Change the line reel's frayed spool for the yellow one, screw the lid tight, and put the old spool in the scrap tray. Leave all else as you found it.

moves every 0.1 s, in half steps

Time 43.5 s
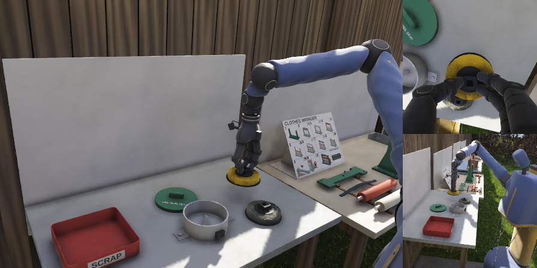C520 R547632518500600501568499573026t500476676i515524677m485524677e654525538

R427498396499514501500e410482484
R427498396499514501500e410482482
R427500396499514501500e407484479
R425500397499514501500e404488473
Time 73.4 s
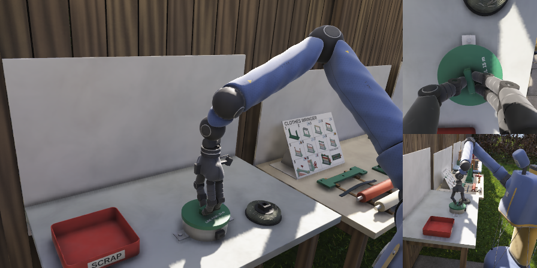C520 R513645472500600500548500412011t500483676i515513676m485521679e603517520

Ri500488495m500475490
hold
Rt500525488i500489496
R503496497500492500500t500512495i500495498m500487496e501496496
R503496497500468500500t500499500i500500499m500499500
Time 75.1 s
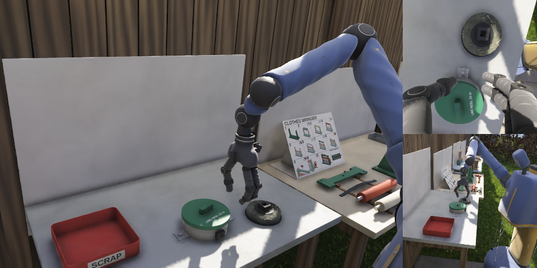C520 R541637483499600500559500419054t500461677i515537678m485538678e633513527

R594502534501506499500e600524531
R596502536500506497500e601526527
R589504531500504497500e593528524
R577508528501504499500e583530523
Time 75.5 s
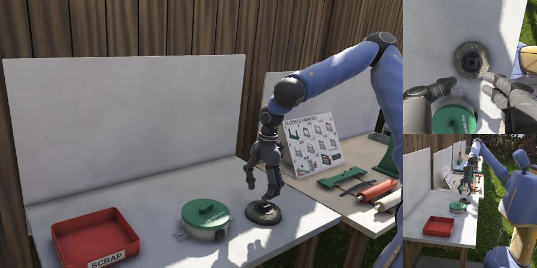C520 R560638490499600500556500417054t500461677i515537678m485538678e654519533

R553514521501504499500e556528518
R527518508e522520515
R506514500e500512508
R500506497e499506504
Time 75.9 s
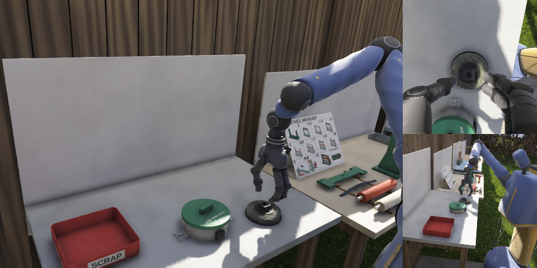C520 R565642493500600500555500416054t500461677i515537678m485538678e661523536

hold
R503498497
hold
hold
hold
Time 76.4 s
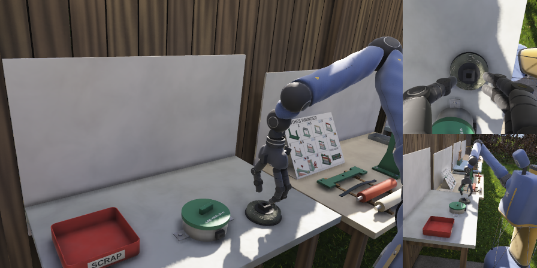C520 R566642493500600500555500416054t500461677i515537678m485538678e661523536

R499506499500498500500e498518513
R500518500e494534523
R499532501500498500500e490548532
R499540501500498500500
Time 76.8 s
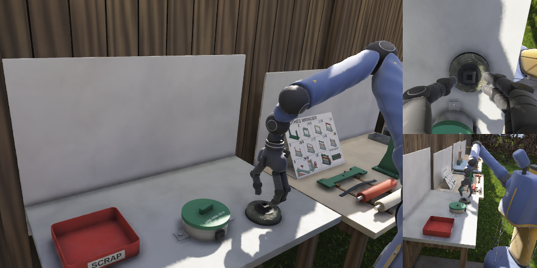C520 R566646493500600500556500417054t500461677i515537678m485538678e659528540

R501536499
R500524497
R501510496
hold
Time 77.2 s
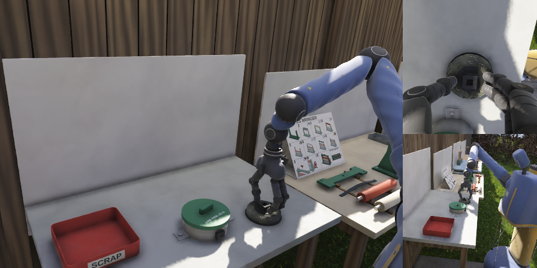C520 R566653493500600500556500417054t500461677i515537678m485538678e657532542

hold
hold
R497500497t500505500i500495500m500495500
R497502497
Rt500505500i500495500m500495500
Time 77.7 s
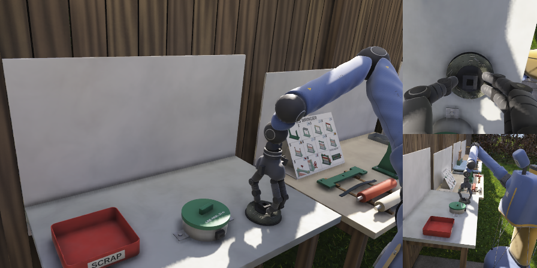C520 R565653493500600500556500417048t500464677i515534678m485535678e656532542

Rt500505500i500495500m500495500
Rt500505500i500495500m500495500
Rt500505500i500495500m500495500
Rt500505500i500495500m500495500
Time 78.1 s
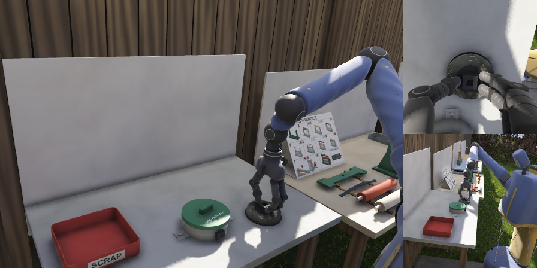C520 R565653493500600500556500417037t500470677i515529678m485530678e656532542

Rt500505500i500495500m500495500
Rt500505500i500495500m500495500
Rt500505500i500499500m500495500
Rt500504499i500496499m500496499
Rt500514495i500489496m500489496
Rt500523490i500481493m500482493
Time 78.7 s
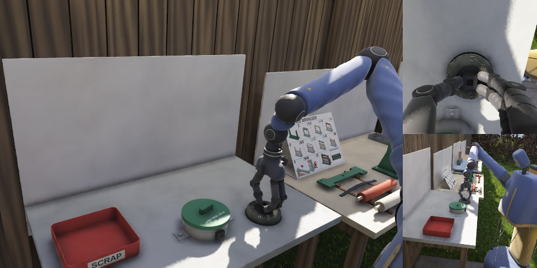C520 R565653493500600500556500417027t500475677i515525678m485525678e656532542

Rt500525489i500480493m500480493
Rt500525489i500479493m500480493
hold
R500494497
R500484497i500480493
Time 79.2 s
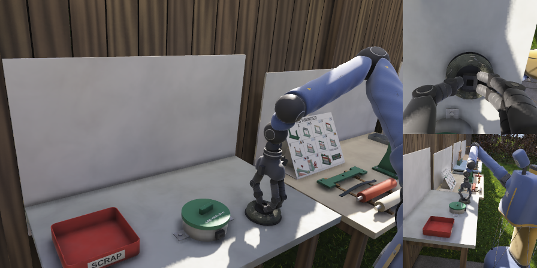C520 R565653493500600500556500417026t500476676i515524678m485524678e656532542

R500468497
R500442497e526480486
R499416496e530468476
R487398490e522456471
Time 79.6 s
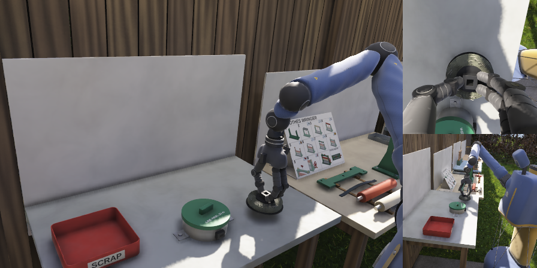C520 R565640493500600500556500417026t500476676i515524678m485524678e660527539

R471394484e499450467
R433418471e448448467
R399454459e404454467
R382482453e380466468
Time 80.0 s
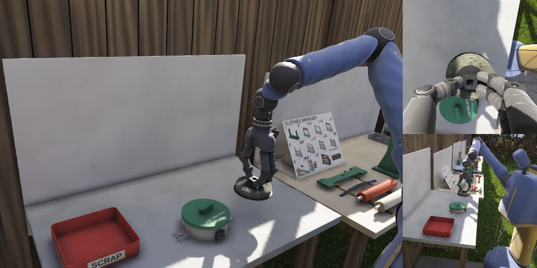C520 R549626487500600500556500417026t500476676i515524678m485524678e650516531

R381494451e377478468
R379498450e377486468
R381500451e380492466
R379498450e383496460
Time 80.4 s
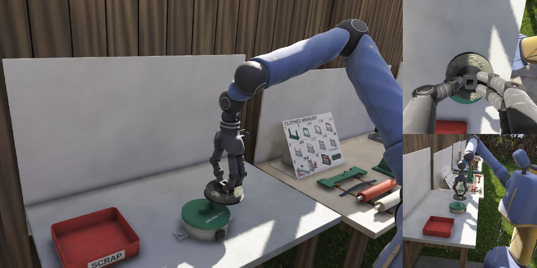C520 R523626477501600500556499417025t500476676i515524678m485524678e623511523

R379498450e386500457
R379500450e388504453
R379500450e390506450
R379500450e393510445
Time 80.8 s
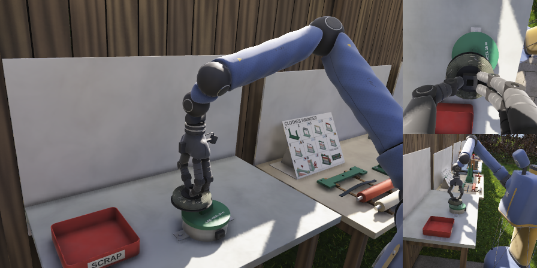C520 R497626467501600500556499417025t500476676i515524678m485524678e598510511

R378498451e395512440
R378498451e398516435
R379498450e399520430
R381500451e402524425
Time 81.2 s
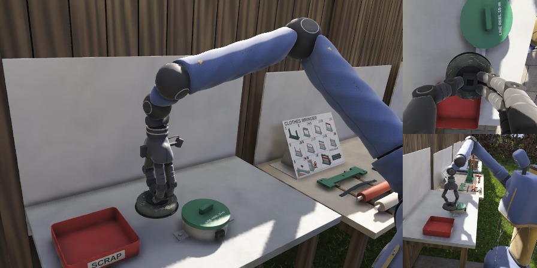C520 R471626457501600500556499417025t500476676i515524678m485524678e576513496

R378500451e402526416
R379500453e404532412
R378498451e405536405
R378500454e406542397
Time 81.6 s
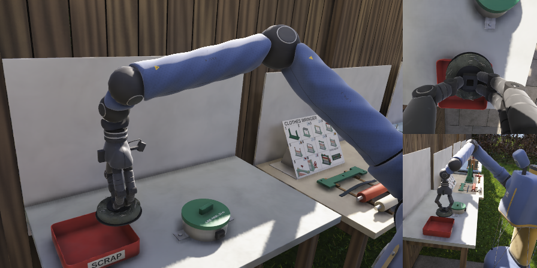C520 R445627447501600500556499417025t500476676i515524678m485524678e555518476

R383504454e410548392
R407524465e425556417
R435542476e443556450
R469542491e465544484
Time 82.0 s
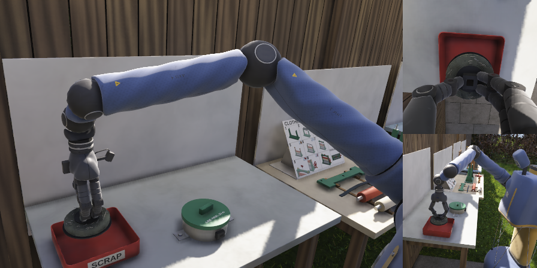C520 R427633440501600500556499417025t500476676i515524678m485524678e540528458

R492532500e484526504
R501514504
hold
hold
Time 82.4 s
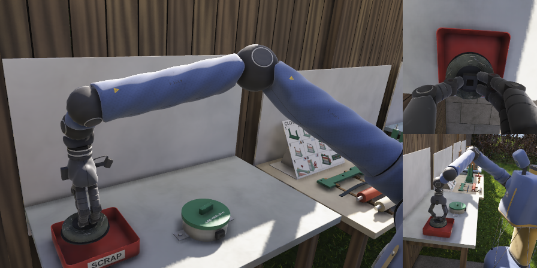C520 R427637440500600500556500417025t500476676i515524678m485524678e538531459

hold
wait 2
R503498500
R504498501
hold
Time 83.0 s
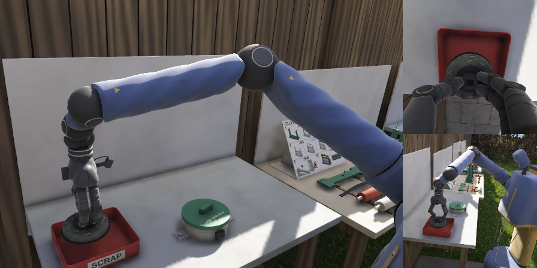C520 R427637441500600500556500417025t500476676i515524678m485524678e538531459

hold
hold
R501506496499500499500
R500522494
R499544496
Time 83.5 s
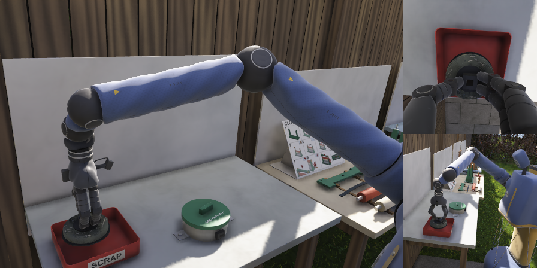C520 R427639440501600500556499417025t500476676i515524678m485524678e537532460

R500558497
R501554499
R501538496
R501524496
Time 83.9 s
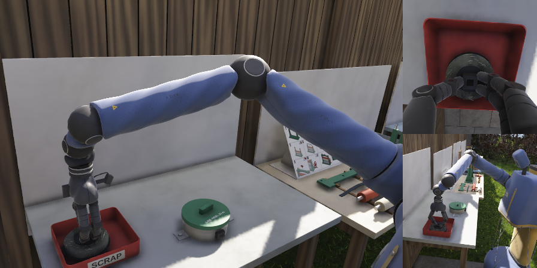C520 R427651440501600500556499417025t500476676i515524678m485524678e535538463

R503516497
R501506499
hold
hold
R501500499t500513496i500489497m500489497
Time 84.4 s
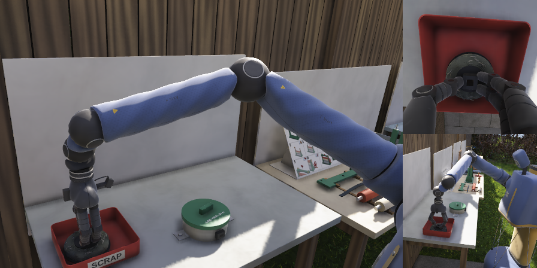C520 R427652440500600499556499417025t500476676i515524678m485524678e535540463

R501496499t500499500i500499500m500499500
Rt500498500i500501500m500501500
R501496499t500498500i500503500m500503500
R501486499t500498500i500504500m500504500
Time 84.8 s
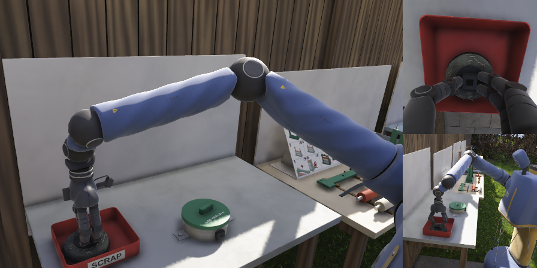C520 R427652440501600500556499417031t500473676i515526678m485526678e535539463

R501472499t500493500i500508500m500508500
R503446497t500484500i500515500m500515500
R506426497500498503500t500477500i500522500m500522500
R520414500503486511500t500478500i500521500m500521500e541440513
